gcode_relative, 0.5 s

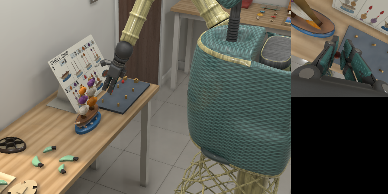R 641 -66 153, 36 6 -93, 14 -99 -1, 15. Base. Camera -230 1483 1134, 34 -79 -50, -91 -41 2

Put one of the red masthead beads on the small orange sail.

G91 G1 X-23.7 Y91.5 Z74.0 A0.0 B0.2 C-10.3 S0.0
